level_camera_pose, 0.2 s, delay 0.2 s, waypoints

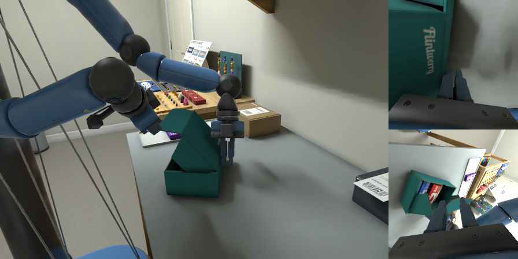R -122 228 619, 11 65 75, -56 -59 58, 30. L 74 392 692, -7 94 -34, 98 0 -20, 9. Base. Camera 449, -2 38 93, 100 6 0
R469557405511565575444441558030 L518598423493594466598500480009 B500500500

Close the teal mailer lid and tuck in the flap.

R470555411515584552419480556030 L518598423494594467598500480009
